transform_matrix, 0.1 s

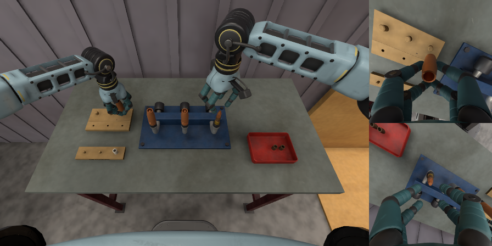R 473 -100 217, 0 0 -100, -50 87 0, 32, tips 19 -24 131, 19 24 131, -19 23 131, -19 -23 131. L 542 246 90, 0 0 -100, 39 -92 0, 16, tips 19 15 129, 19 -17 131, -19 -4 128, -19 6 128. Base. Head 0 57. Camera 125 1 635, 55 0 -84, 0 -100 0
right matrix: -0.866 -0.499 -0.002 0.473 -0.499 0.866 0.000 -0.100 0.001 0.001 -1.000 0.217; gripper: 0.032; thumb: 0.019 -0.024 0.131; index: 0.019 0.024 0.131; middle: -0.019 0.023 0.131; ring: -0.019 -0.023 0.131
left matrix: 0.922 0.388 -0.005 0.542 0.388 -0.922 -0.001 0.246 -0.005 -0.001 -1.000 0.090; gripper: 0.016; thumb: 0.019 0.015 0.129; index: 0.019 -0.017 0.131; middle: -0.019 -0.004 0.128; ring: -0.019 0.006 0.128
base: 0.000 0.000 0.000
head: 0.003 0.990

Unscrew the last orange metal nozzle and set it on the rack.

right matrix: -0.866 -0.499 -0.002 0.473 -0.499 0.866 0.002 -0.099 0.001 0.002 -1.000 0.212; gripper: 0.024; thumb: 0.019 -0.020 0.131; index: 0.019 0.019 0.131; middle: -0.019 0.018 0.131; ring: -0.019 -0.019 0.131
left matrix: 0.922 0.388 -0.005 0.545 0.388 -0.922 0.003 0.248 -0.003 -0.005 -1.000 0.089; gripper: 0.001; thumb: 0.019 -0.013 0.113; index: 0.019 0.027 0.098; middle: -0.019 0.031 0.098; ring: -0.019 -0.029 0.099
